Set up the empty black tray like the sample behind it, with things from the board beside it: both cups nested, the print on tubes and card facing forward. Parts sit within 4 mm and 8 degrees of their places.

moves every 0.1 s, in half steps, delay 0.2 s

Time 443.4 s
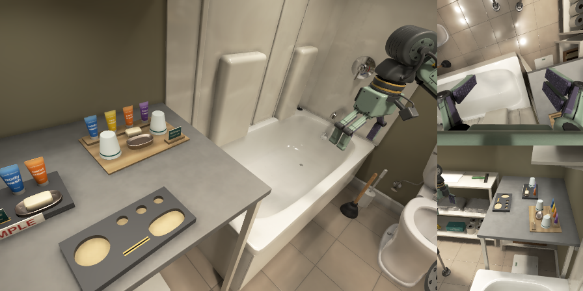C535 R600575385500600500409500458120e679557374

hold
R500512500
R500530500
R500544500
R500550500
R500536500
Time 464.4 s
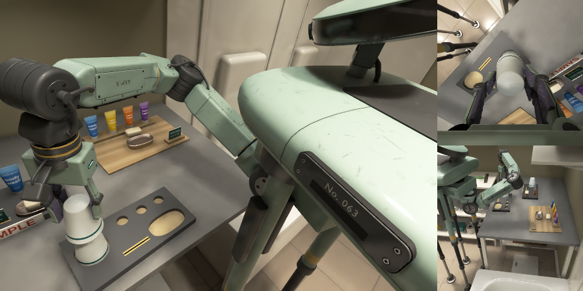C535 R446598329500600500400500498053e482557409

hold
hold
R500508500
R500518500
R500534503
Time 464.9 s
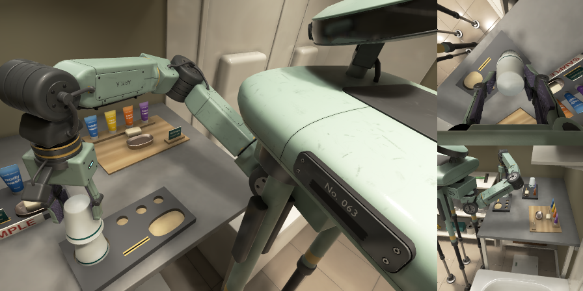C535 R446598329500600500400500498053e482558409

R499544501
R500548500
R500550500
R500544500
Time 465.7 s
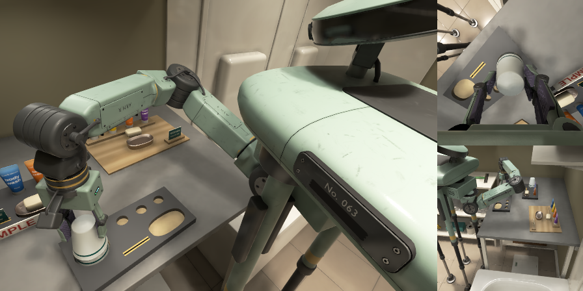C535 R446615329500600500400500497053e480565412

hold
hold
hold
R500500500500500500518
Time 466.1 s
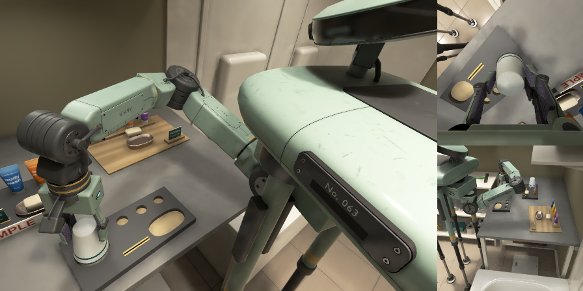C535 R446617329500600500400500498054e480565412

hold
hold
hold
hold
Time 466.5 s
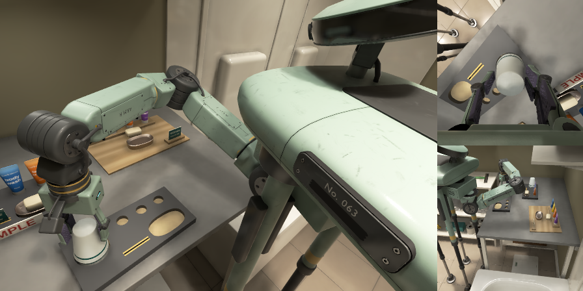C535 R446617329500600500400500498063e480565412

hold
R500496500
R500472500
R500448503
R502438524500506500500
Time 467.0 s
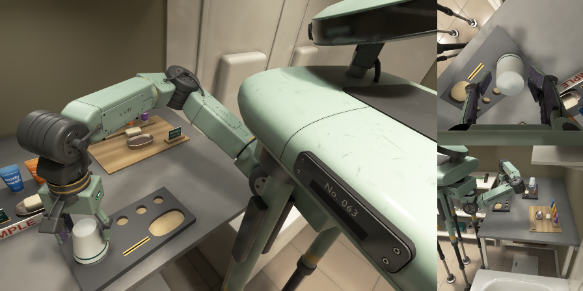C535 R446617329500600500400500498072e480565412

R501442550500512500500
R499466578500518500500
R498492599500522500500
R500508606500524497500
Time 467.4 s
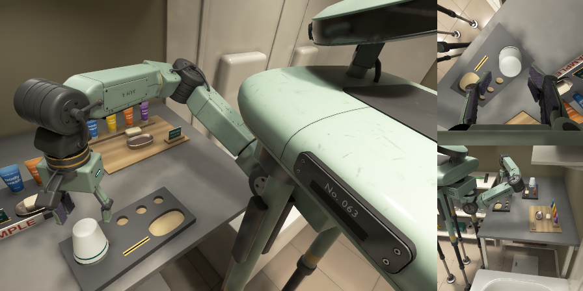C535 R446604334500600500400500502072e484560415

R500510609501524499500
R500510606500524500500
R500512606500524500500
R499514608501524499500
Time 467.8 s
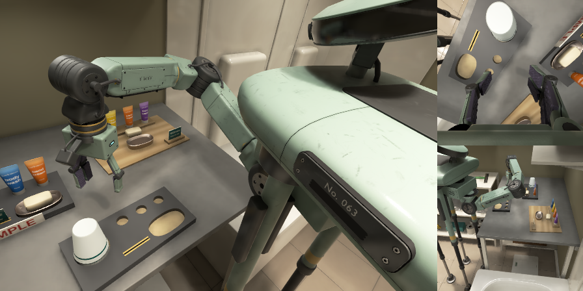C535 R445604357500600500402500519072e497562429

R500514606501524499500
R501516605501524501500
R500516606501524501500
R498516605501524499500
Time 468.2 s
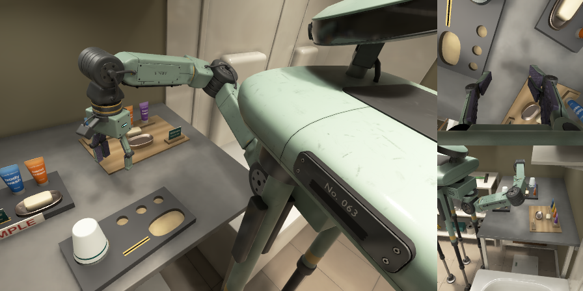C535 R445607380500600499407501537072e510566440

R498518605501524499500
R500518603501524501500e540522521
R500518603501524501500
R500522606501524499500
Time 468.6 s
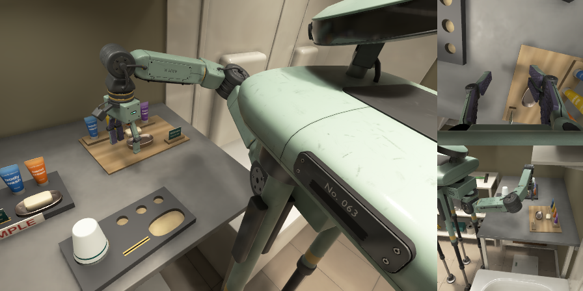C535 R444611404500600499416501554072e521569447

R500526603501522499500
R501530588501520501500
R499534572501516501500
R499524540501508501500
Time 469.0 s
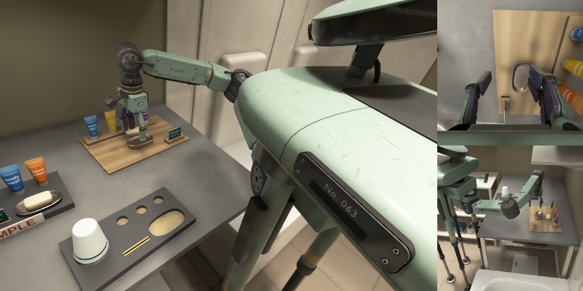C535 R444616427501600499427501568072e529574451

R499512510
R500504497
R500504497
R500502500
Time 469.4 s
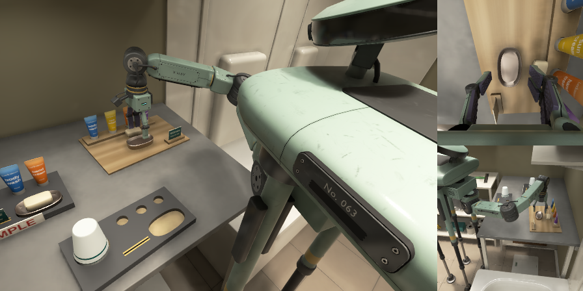C535 R444621437500600500432500573072e531577452

hold
hold
hold
R500514500499502499500
R500530500500504497500
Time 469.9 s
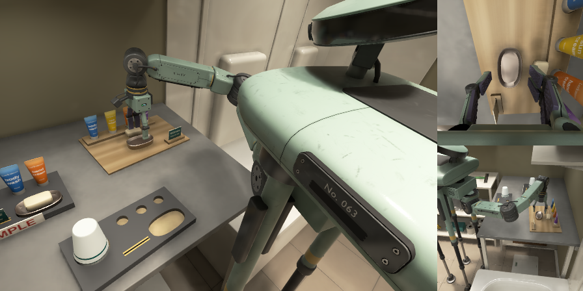C535 R444621437500600500432500573072e532577452

R500534500
R500528500
R500520500
R500516500
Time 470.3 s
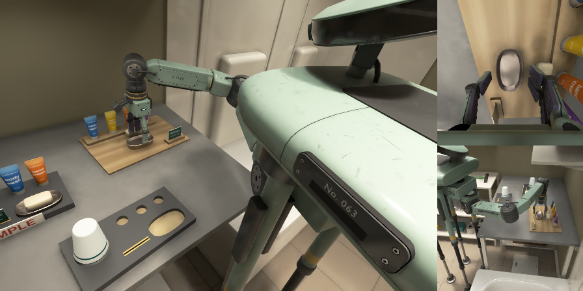C535 R444626437501600500433501574072e531579453

hold
hold
hold
R500500500
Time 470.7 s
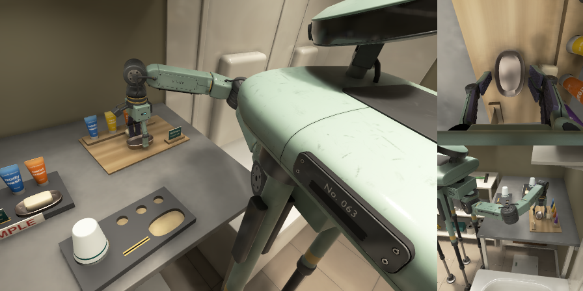C535 R444630437501600500433501575072e531581453

R500500500500500500477
hold
hold
hold
hold
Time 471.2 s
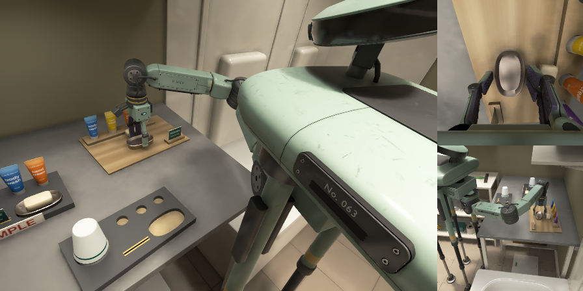C535 R444630437501600500433501575063e531581453

hold
R501496499
R504476493
R509456481
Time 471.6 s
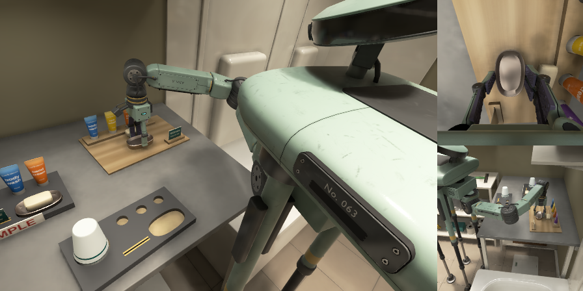C535 R444630437501600500433501575056e531581453

R523460448
R538472418500498500500
R544482405500496500500
R544488405
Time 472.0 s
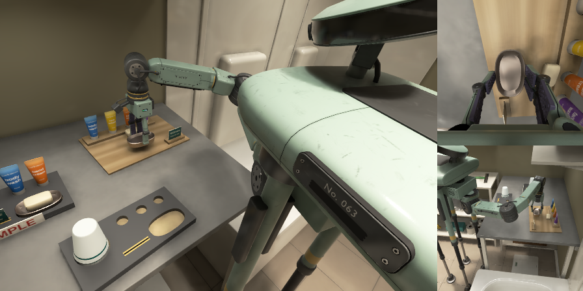C535 R448622429501600500433500574056e533577452

R546492401499498499500
R546494398e494492497
R544496399497496500500e490492496
R544498402e486484492
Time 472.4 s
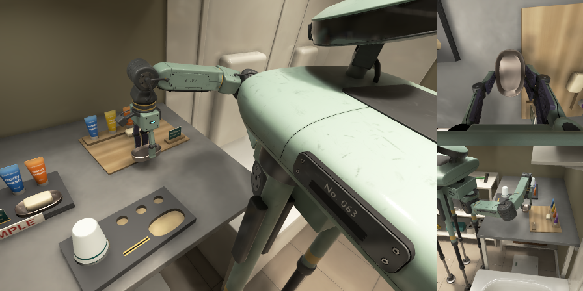C535 R458620408500600501432499573056e535573452

R546498401499498499500e477480490
R546498398499498499500
R546500401499496499500
R544500402
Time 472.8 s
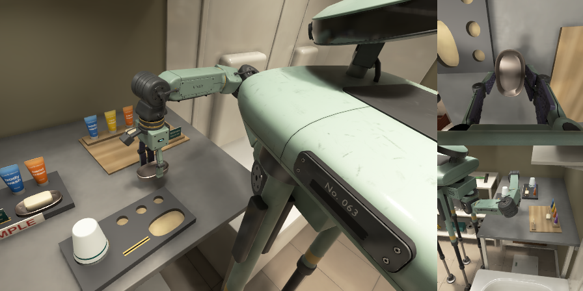C535 R468619386500600501430499572056e532569450

R546504401499498499500e447478475
R543508404499496499500e425504475
R539516414e425510475
R533522429e433514476
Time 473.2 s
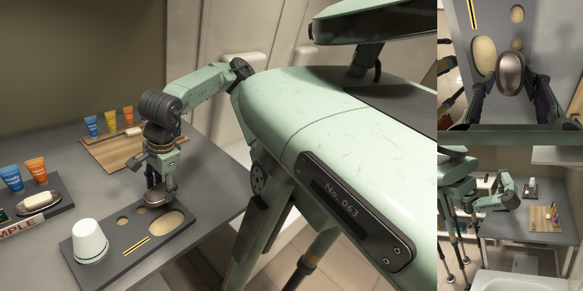C535 R479620365500600501429499570056e523563445

R520518458e453524486
R504512487e476528500
hold
hold
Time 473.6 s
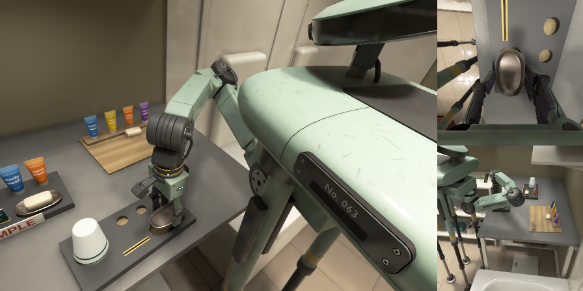C535 R485624353501600501428500569056e509566440

R500500500
hold
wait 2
R500504500500498500500
R500510500500496500500
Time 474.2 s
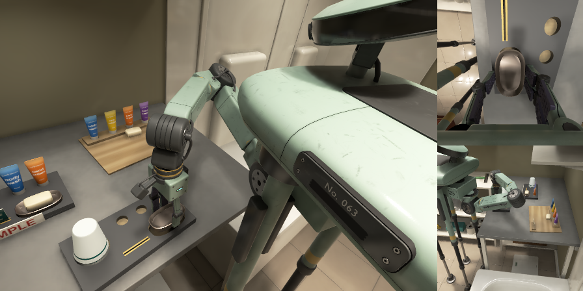C535 R484625353501600500428500569056e507568440

R499516499
R499520499
R500518500
R500512500
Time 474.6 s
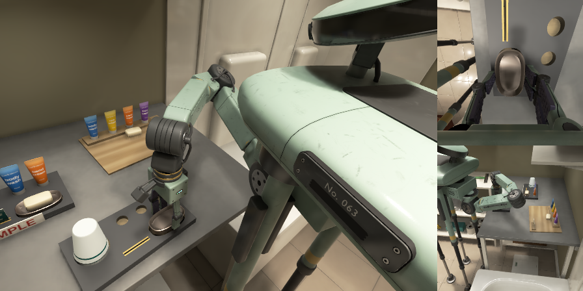C535 R484627353501600500427500568056e507569440

R500504500
hold
hold
R500500500500500500514
hold
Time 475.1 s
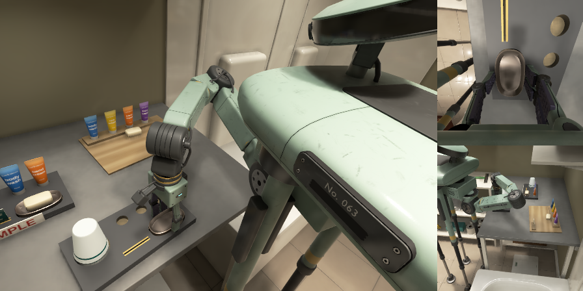C535 R484630353501600500427500568056e507570440

hold
hold
hold
hold
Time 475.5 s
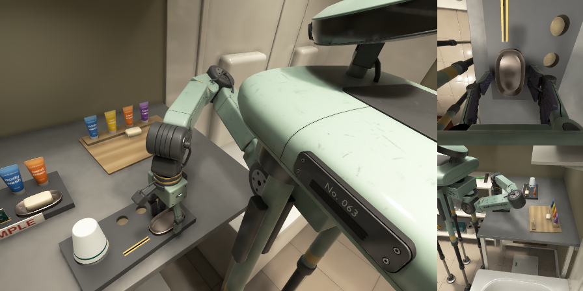C535 R484630353501600500427500568071e507570440

R501486501
R500462503
R498450526
R494456563
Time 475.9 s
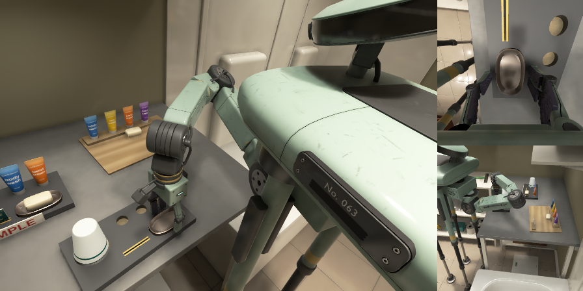C535 R484627353501600500427500568071e507570440

R492470591
R490478602
R490482605500500500500e600516536
R490486605e610488523
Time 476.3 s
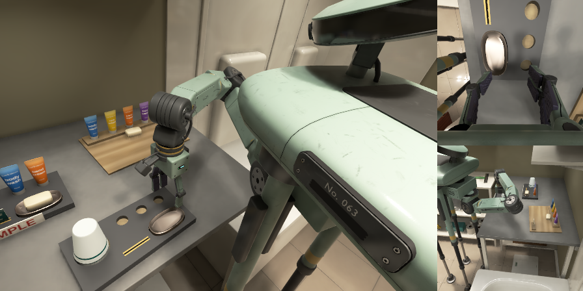C535 R483619367501600500427501568071e519572447

R493488602e598484512
R491490604e582498508
R488490604e574490500
R490490602e565492497
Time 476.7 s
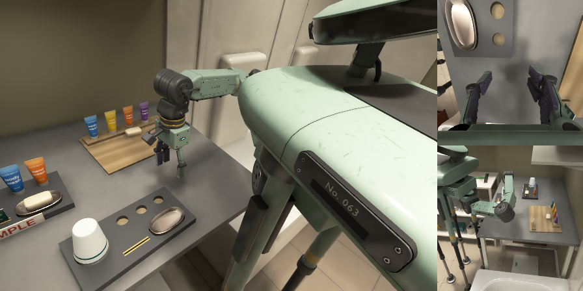C535 R480615390501600499427501568071e541573453

R491490604e559488495
R490492602501500501500e551484492
R490494602e535494494
R490494602
